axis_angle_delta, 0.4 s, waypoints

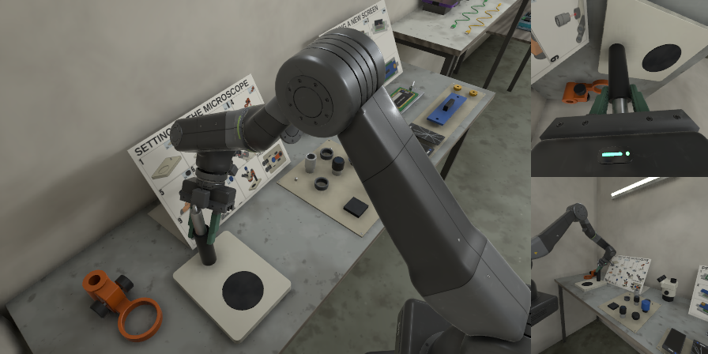R 620 -106 907, 2 57 -82, -100 4 0, 37. Base. Camera 312 274 1564, 25 -65 -72, -94 -33 -3

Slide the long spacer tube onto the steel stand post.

position: 0.0 0.0 -0.1; rotation: -0.33 0.26 0.91 0.1; gripper: 5.4
base: 0.0 0.0 0.0
